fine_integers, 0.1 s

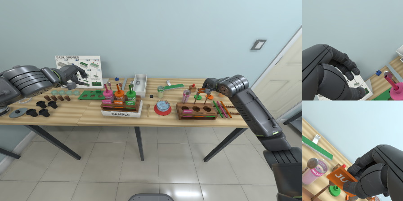R 613 -315 239, 34 -5 -94, 94 -1 34, 1, tips 12 33 105, 19 46 106, 5 46 105, -9 36 47, -18 35 43. L 548 321 346, 52 -1 -86, -86 -1 -52, 20, tips 12 -23 105, 20 -56 105, 5 -56 105, -8 -34 56, -18 -33 50. Base. Head 0 43. Camera 136 1 599, 73 0 -68, 0 -100 0
61298,-31502,23883,20331,19959,3005,82,1208,3295,10457,1919,4632,10553,521,4642,10490,-875,3606,4702,-1828,3470,4277,54840,32053,34642,-19244,19102,-5431,2038,1249,-2274,10480,1986,-5590,10537,513,-5554,10495,-822,-3405,5551,-1798,-3308,4988,0,0,0,17,7501

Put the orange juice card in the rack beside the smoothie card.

59922,-32176,18916,20325,19959,3018,0,1261,4192,10161,1815,4037,10339,475,4301,10355,-907,3553,4664,-1793,3468,4272,54826,32004,34655,-19230,19097,-5424,2084,1245,-2284,10480,2010,-5619,10535,511,-5560,10492,-824,-3426,5581,-1732,-3227,4911,0,0,0,27,7501
